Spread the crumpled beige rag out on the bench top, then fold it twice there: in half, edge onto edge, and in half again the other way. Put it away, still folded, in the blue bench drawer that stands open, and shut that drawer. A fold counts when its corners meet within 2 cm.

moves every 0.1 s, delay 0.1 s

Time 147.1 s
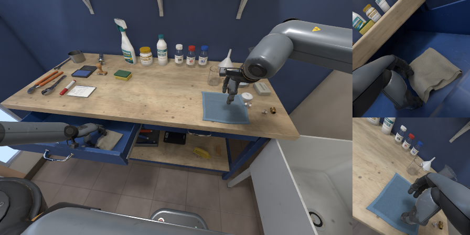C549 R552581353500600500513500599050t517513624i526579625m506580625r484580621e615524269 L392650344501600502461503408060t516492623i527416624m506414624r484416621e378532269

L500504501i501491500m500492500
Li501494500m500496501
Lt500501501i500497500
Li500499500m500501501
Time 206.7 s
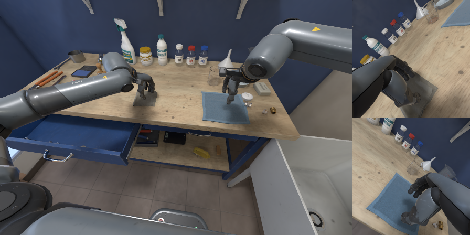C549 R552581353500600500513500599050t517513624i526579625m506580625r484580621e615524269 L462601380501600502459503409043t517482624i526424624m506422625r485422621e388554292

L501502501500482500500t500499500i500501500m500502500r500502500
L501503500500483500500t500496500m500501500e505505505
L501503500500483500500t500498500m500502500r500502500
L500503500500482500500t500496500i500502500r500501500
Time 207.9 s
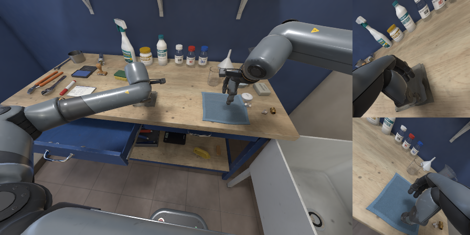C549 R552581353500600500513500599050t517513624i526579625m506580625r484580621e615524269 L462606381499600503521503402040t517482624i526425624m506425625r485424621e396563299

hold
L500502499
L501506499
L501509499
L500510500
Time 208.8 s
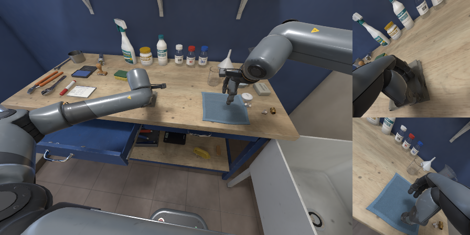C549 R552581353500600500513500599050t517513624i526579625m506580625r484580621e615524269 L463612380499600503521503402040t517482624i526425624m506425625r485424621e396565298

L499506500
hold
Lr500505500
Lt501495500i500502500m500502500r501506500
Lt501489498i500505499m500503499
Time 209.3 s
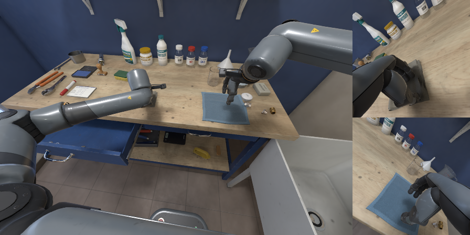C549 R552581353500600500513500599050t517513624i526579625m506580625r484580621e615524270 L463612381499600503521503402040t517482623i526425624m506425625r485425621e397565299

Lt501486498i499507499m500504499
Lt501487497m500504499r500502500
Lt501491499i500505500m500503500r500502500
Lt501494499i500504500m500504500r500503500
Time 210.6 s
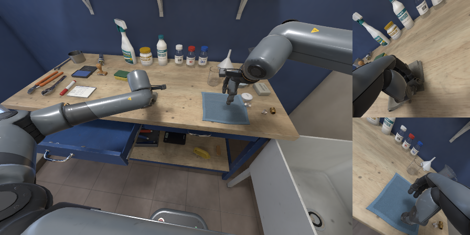C549 R552581353500600500513500599050t517513624i526579625m506580625r484580621e615524270 L463612381499600504521504402007t517461620i525439623m506437623r486439621e397566298

Lt501498500i500503500r500501500
Lm500502500
Lt501497500r500501500
Li500504499m500503500r500502500
Lt501496499
Lr500502500
Lt501496499i500504499m500502500
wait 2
Lt501495499m500502500r500501500
Li500504499
L500505500m500503499
L500504500r500501500
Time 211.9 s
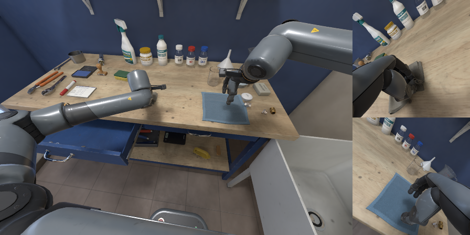C548 R552581353500600500513500599050t517513624i526579625m506580625r484580621e615524270 L463612381499600504521504402004t517460621i525441624m506440624r487443621e396566298

L499503500t501495498i500505499
L499499500
L498494499
L497482499
L495471498500502500500
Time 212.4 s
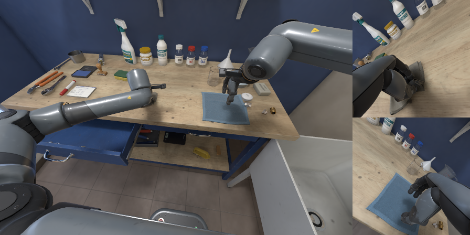C549 R552581353500600500513500599050t517513624i526579625m506580625r484580621e615524269 L462611380499600503521503402003t517461621i525442624m506440624r487444621e396565298

L492467494500508500500
L487469490499514500500t501494499
L485474489498517500500
L485479489498518500500r500501500
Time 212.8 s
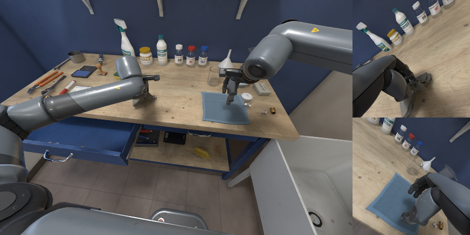C549 R552581353500600500513500599050t517513624i526579625m506580625r484580621e615524269 L459598378499600503510503401003t517461621i525442624m506441623r487444621e391558294

L485481489499519500500t501493498i500505499m500503500
L485481488499519499500
L485483487498519499500i500506498r500501500
L484485486498519500500t501492497m500504499r500502500
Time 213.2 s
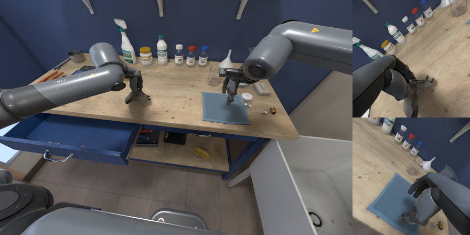C549 R552581353500600500513500599050t517513624i526579625m506580625r484580621e615524269 L453590373500600501482501402002t517460622i525442624m506441624r487445621e383549284

L483487486499518500500i499506498
L483489486499518500500
L483491485498519501500
L481493483498519501500
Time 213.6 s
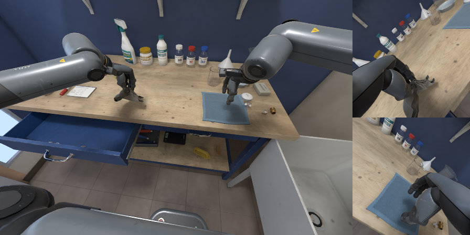C549 R552581353500600500513500599050t517513624i526579625m506580625r484580621e615524269 L446584367500600500455500411002t517460622i525442624m506442624r487447621e379538274

L480494482499519500500
L480497481499519501500
L480499480498519501500
L480500479498519501500
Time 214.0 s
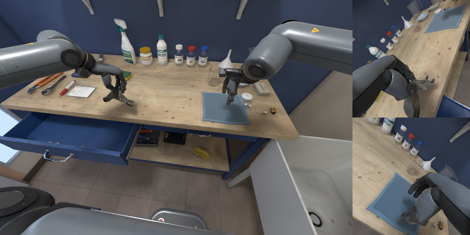C549 R552581353500600500513500599050t517513624i526579625m506580625r484580621e615524269 L437581359498600498432498427002t517460622i525442624m506442624r487447621e378528265

L480501479498519501500
L480501479499519501500
L479502479499519501500
L479503479498519502500
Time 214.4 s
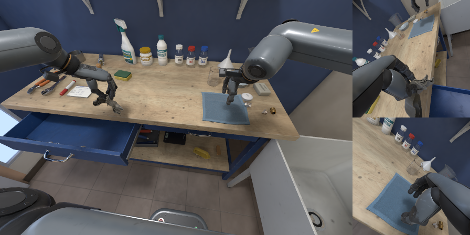C549 R552581353500600500513500599050t517513624i526579625m506580625r484580621e615524269 L429581350496600498414496449002t517460622i525442624m506442624r487447621e380520259

L481506480498519502500
L483512482499519502500
L487520484499519502500
L490527486499518503500
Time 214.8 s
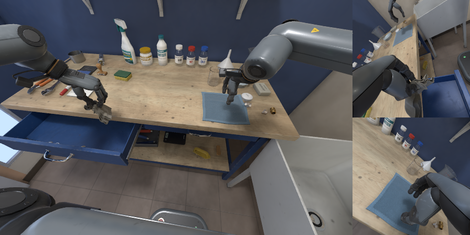C549 R552581353500600500513500599050t517513624i526579625m506580625r484580621e615524269 L421584342493600498403493475001t517460622i525442624m506442624r487447621e381517256

L494533489499518504500
L497536492499517504500
L498530494500513503500
L499520496500508502500
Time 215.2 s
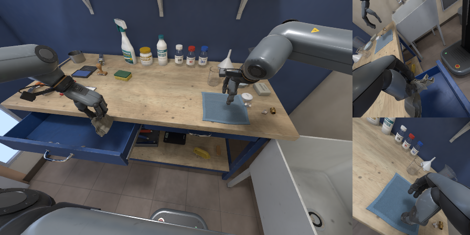C549 R552581353500600500513500599050t517513624i526579625m506580625r484580621e615524269 L417598337488599500401488502001t517460622i525442624m506442624r487447621e379523260

L500509497500504501500
hold
L500500500
hold
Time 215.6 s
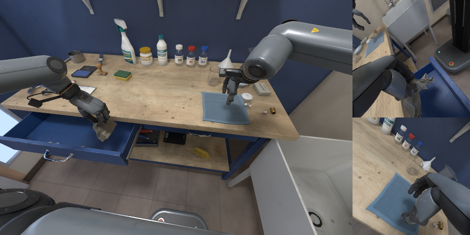C549 R552581353500600500513500599050t517513624i526579625m506580625r484580621e615524269 L417603336486599501401486510001t517460622i525442624m506442624r487447621e379525261

hold
hold
hold
hold
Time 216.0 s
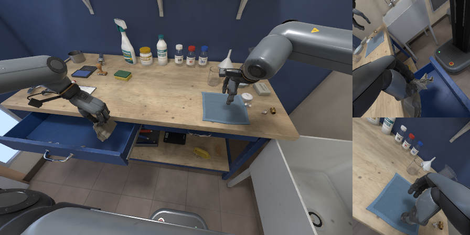C549 R552581353500600500513500599050t517513624i526579625m506580625r484580621e615524269 L417603336486599501401486510001t517460622i525442624m506442624r487447621e379525261

hold
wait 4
L500512500500500499500
L500526500500500497500
L500539500499500495500
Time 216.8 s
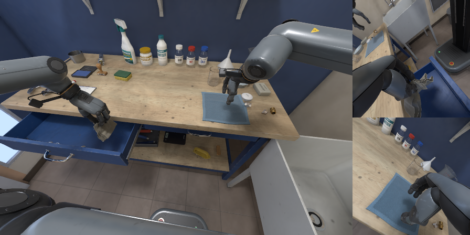C549 R552581353500600500513500599050t517513624i526579625m506580625r484580621e615524269 L417605336487599501401487510001t517460622i525442624m506442624r487447621e378526262

L498546501500500495500
L495546501500500496500
L490540501500500497500e499520510
L485531501500501500500
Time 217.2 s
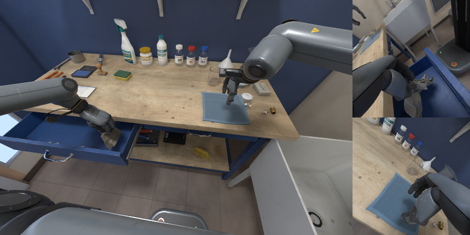C549 R552581353500600500513500599050t517513624i526579625m506580625r484580621e615524269 L416623336494600500401494509001t517460622i525442624m506442624r487447621e377536266

L481523502501501503500
L478519501501500505500
L476517502501500506500
L476515502501500507500
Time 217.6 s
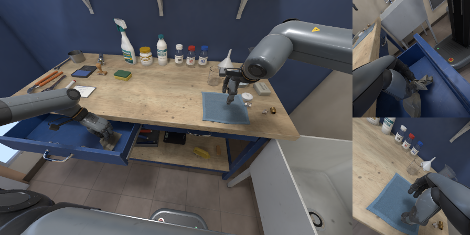C549 R552581353500600500513500599050t517513624i526579625m506580625r484580621e615524269 L408635337491600500401491510001t517460622i525442624m506442624r487447621e377541268

L477513501501500507500
L479509501501500506500
L482506502501500506500
L490503501
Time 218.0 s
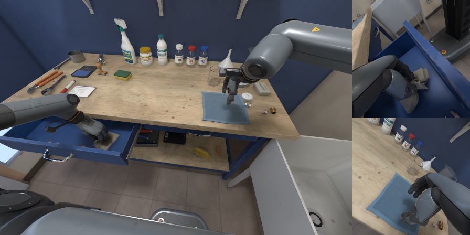C549 R552581353500600500513500599050t517513624i526579625m506580625r484580621e615524269 L398640337482598501402482510001t517460622i525442624m506442624r487447621e377543269

L497501500
hold
hold
L500505499500500498500
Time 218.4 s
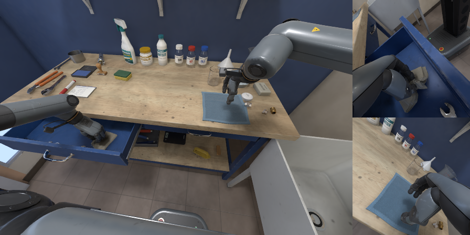C549 R552581353500600500513500599050t517513624i526579625m506580625r484580621e615524269 L395641338479598502403479510001t517460622i525442624m506442624r487447621e377543269

L500510498499500496500
L500512497499500494500
L500511498499500492500
L500509498499500490500
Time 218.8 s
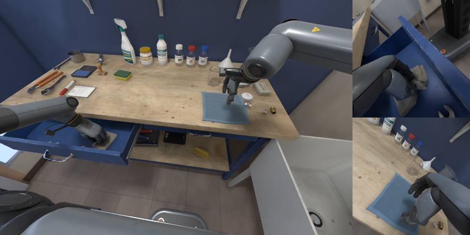C549 R552581353500600500513500599050t517513624i526579625m506580625r484580621e615524269 L395645337486599501402486510001t517460622i525442624m506442624r487447621e377546269

L501508499499500489500
L500505499499500493500
hold
hold
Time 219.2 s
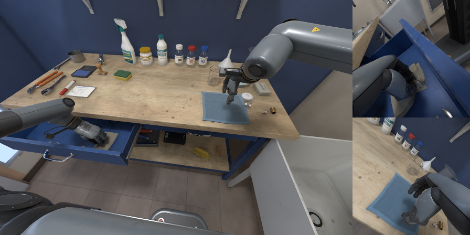C549 R552581353500600500513500599050t517513624i526579625m506580625r484580621e615524269 L395648336498600499401498510001t517460622i525442624m506442624r487447621e377551271

hold
hold
L500501500500500499500
L500503500500500498500
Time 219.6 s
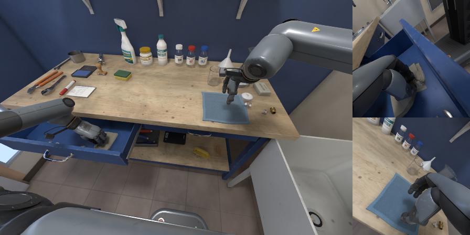C549 R552581353500600500513500599050t517513624i526579625m506580625r484580621e615524269 L395648336498600499401498510001t517460622i525442624m506442624r487447621e377551271

L500504500500500498500
L500502500500500498500
L499501500t500494498i500505498m500502499r500499500
L498500500500500499500t500499500i500503499m500501499r500497500
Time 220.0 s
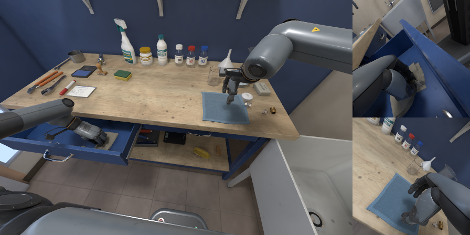C549 R552581353500600500513500599050t517513624i526579625m506580625r484580621e615524269 L395649336501600499400501510001t517460622i525442624m506442624r487447621e377553271

L498500500t499509501i500495500m500494500r499491500
L498500500t499509502i500496501m500496501r499494500
L498500501t500512502i501493501m500493501r499491500
L498499501t500507501m500497500
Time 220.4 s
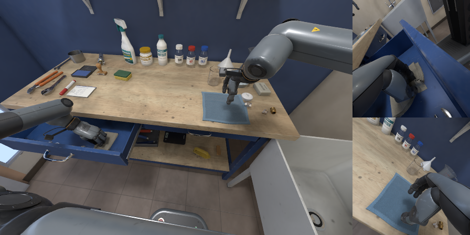C549 R552581353500600500513500599050t517513624i526579625m506580625r484580621e615524269 L395649336502600499400502510012t517467623i525438625m506438625r486440621e377553271

L498499500t500506500i501495500m500494500r499493500
L498500500t500503500m500497500r500496500
L498500500t500503500i500497500m500496500r500496500
L498500500i500497500m500497500r500497500
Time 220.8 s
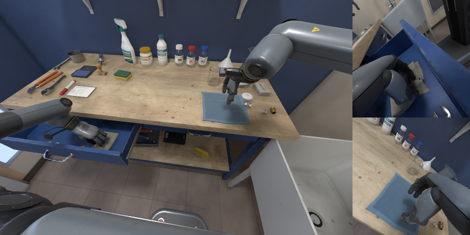C549 R552581353500600500513500599050t517513624i526579625m506580625r484580621e615524269 L394649337502600499400502510024t517473624i525433625m506433625r486433621e377553271

Lt500505500i500496500m500495500r500496500
L499500500t500507500i501493500m500493500r499493500
L499500500
Lr500496500
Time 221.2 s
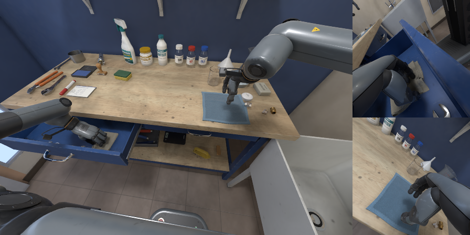C549 R552581353500600500513500599050t517513624i526579625m506580625r484580621e615524269 L393649337502600499400502510035t517479624i526427625m506427625r485427621e377553271

Lr500499500
hold
hold
L500495500
L499488500
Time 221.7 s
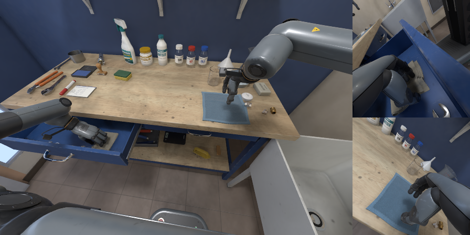C549 R552581353500600500513500599050t517513624i526579625m506580625r484580621e615524269 L393649337502600499400502510040t517481624i526425625m506425625r485425621e377553271

L498481500
L496478499
L493477499500500499500
L490475499499500498500
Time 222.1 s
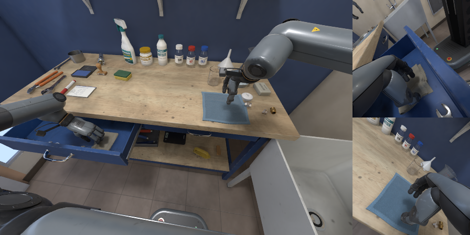C549 R552581353500600500513500599050t517513624i526579625m506580625r484580621e615524269 L392640337502600500400502510040t517481624i526425625m506425625r485425621e377549270

L489477499499500498500
L492482499500500498500
L494489499
hold
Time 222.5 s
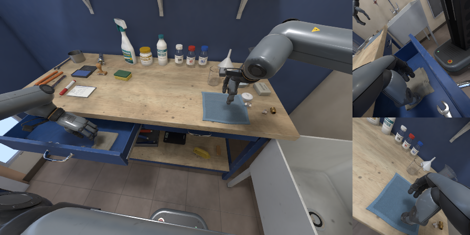C549 R552581353500600500513500599050t517513624i526579625m506580625r484580621e615524269 L388632336504600499401504510040t517481624i526425625m506425625r485425621e376544268

hold
hold
hold
hold
Le498507498
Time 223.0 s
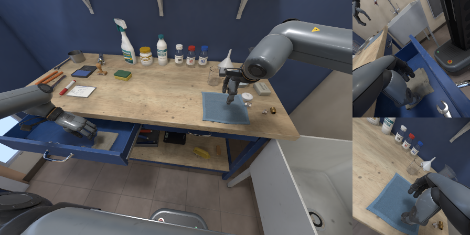C549 R552581353500600500513500599050t517513624i526579625m506580625r484580621e615524269 L388631336504600499401505510040t517481624i526425625m506425625r485425621e376544268

Le497512495
Le497514492
L501500500500500499500e497516492
Le498519491
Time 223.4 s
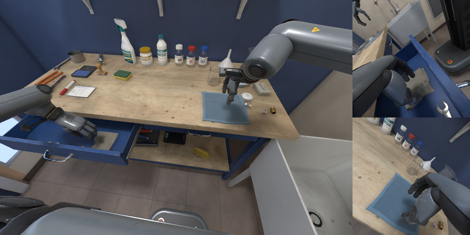C549 R552581353500600500513500599050t517513624i526579625m506580625r484580621e615524269 L388631336505600499401505510040t517481624i526425625m506425625r485425621e376548265

Le499522491
Re500500500 Le499525491
Le501529490
Le503532490
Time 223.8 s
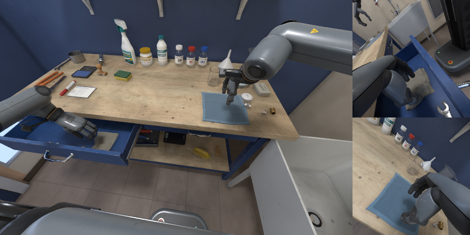C549 R552581353500600500513500599050t517513624i526579625m506580625r484580621e615524269 L388631336505600499401505510040t517481624i526425625m506425625r485425621e375557262

Le505532493
Le508534496
L501500501e511535498
L502500501e514536500
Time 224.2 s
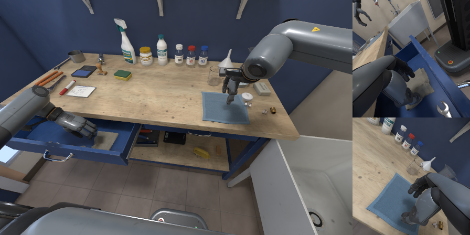C549 R552581353500600500513500599050t517513624i526579625m506580625r484580621e615524269 L387631336505600499401505510040t517481624i526425625m506425625r485425621e377571258

Le511526501
hold
hold
L501487496500498499500t500497500i500503500m500502500r500502500
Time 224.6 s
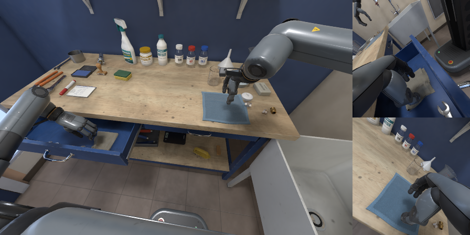C549 R552581353500600500513500599050t517513624i526579625m506580625r484580621e615524269 L388631336505600499401505510040t517481624i526425625m506425625r485425621e381582258

L502474492500495498500m500501500r501506500
L503463487500492497500t501492499i500505499m500502499
L504458482500490495500t500496500i500505500m500504500
L505465473500487493500t500492500i499509500m500510500r500505500
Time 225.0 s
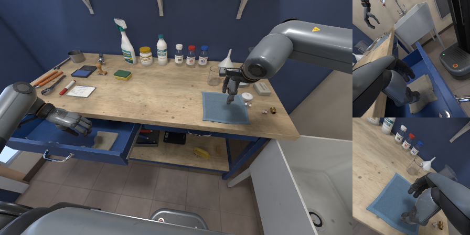C549 R552581353500600500513500599050t517513624i526579625m506580625r484580621e615524269 L389619332508600500400508501032t517476623i526429624m506426624r485430621e379579253

L506478464500485492500t500490500i499511500m500511500r501508500
L505488458501484491500t500490500i499511500m500512500r501511500
L505495457501484490500t500497500i499506500m500505500r500505500
L507506461502484491500t500497500i499505500m500505500r500506500
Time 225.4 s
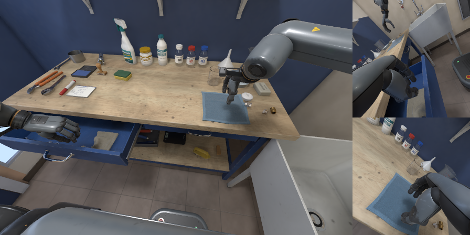C549 R552581353500600500513500599050t517513624i526579625m506580625r484580621e615524269 L392610317519598505404520479011t517467624i525440625m506439625r486439621e380581233

L508518468502484492500t500497500i499506500m500505500r500505500
L508534478502485493500t500496500
L507546487502486494500t500496500i499506500m500505500r501506500
L507551492502486495500t500496500m500505500r500505500
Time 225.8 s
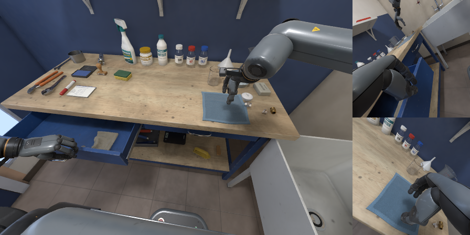C549 R552581353500600500513500599050t517513624i526579625m506580625r484580621e615524269 L395620305528595514415531458002t517464624i524446625m506444625r487444621e392589213

L507549495502486495500t500495500i500502499
L507537504503490495500t500497500m500501500
L507523515504494494500t500495498i500503498m500501499
L505512524505496494500t500496499i500501500m500502500
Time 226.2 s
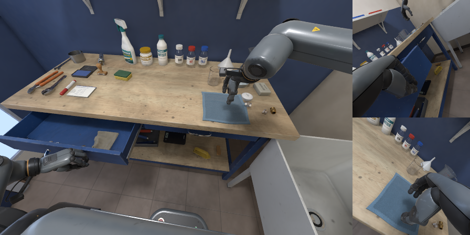C548 R552581353500600500513500599050t517513624i526579625m506580625r484580621e615524270 L398638305532592524426540446000t517461624i524450625m506448625r487450621e403597207

L504505529505497493500m500502500
L504502533505496492500t501495499i500500499
L504502535506495491500t501496499i500501499
L504503536508493490500t501497499i500501499
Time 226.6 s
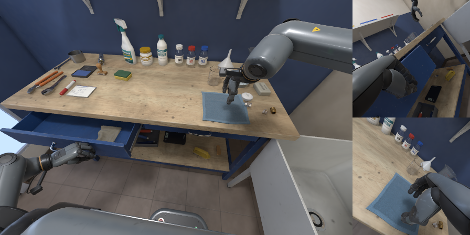C549 R552581353500600500514500599050t517513624i526579625m506580625r484580621e615524269 L400640316540585534435553446000t516460624i524450625m506449625r487450621e406603213

L504503537509491490500
L505503538509490490500i500499500
L505503539510490490500i500499500
L505503539511491490500e513513525
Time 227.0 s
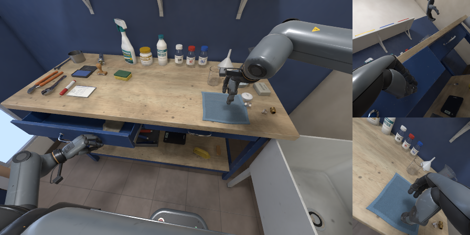C549 R552581353500600500513500599050t517513624i526579625m506580625r484580621e615524270 L402642332546572551451569447000t516461624i524451624m506449625r487452620e411611223

L505503538511491491500
L505503537510492492500
L505502535509493493500
L504501531507495495500
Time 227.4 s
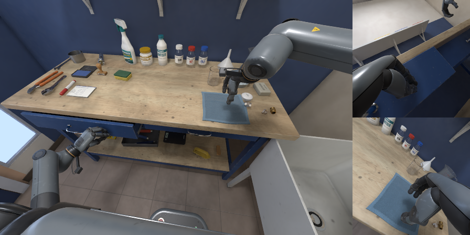C549 R552581353500600500513500599050t517513624i526579625m506580625r484580621e615524270 L404643347547557567468582454000t516461624i524451624m506449625r487452620e418616234

L504501528506498497500i500498500
L503500525505499497500t500497499i500498500
L502500521503500498500i500498500
L501500513502501499500
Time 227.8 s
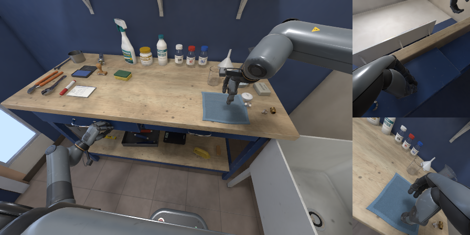C549 R552581353500600500513500599050t517513624i526579625m506580625r484580621e615524270 L406644358547548574474588459000t516461624i524451624m506449625r487452620e421618244

L500499506
hold
L500498502500500500500
hold
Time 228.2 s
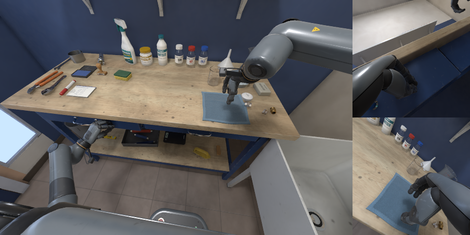C549 R552581353500600500513500599050t517513624i526579625m506580625r484580621e615524269 L406644359548547574474588461000t516461624i524451624m506449625r487452620e421618247

hold
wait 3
L500499505
L500499507
L500499508
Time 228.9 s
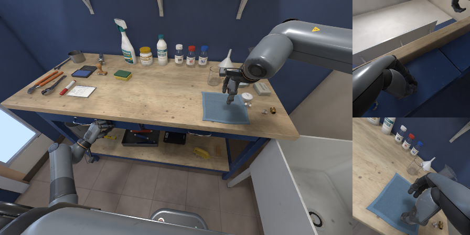C548 R552581353500600500513500599050t517513624i526579625m506580625r484580621e615524270 L406644360548547574475588460000t516461624i524451624m506449625r487452619e421618248

L500499509
L500498509
L500498507
L500498506
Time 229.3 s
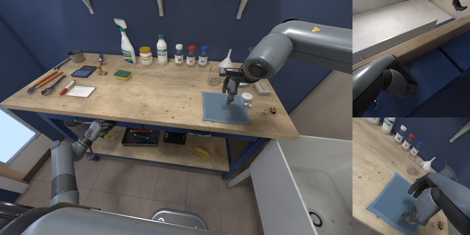C549 R552581353500600500513500599050t517513624i526579625m506580625r484580621e615524269 L406644363548547574475588461000t516461624i524451624m506449625r487450621e421618250

L500498506
L500499506
L500500507
L500501501i500498500
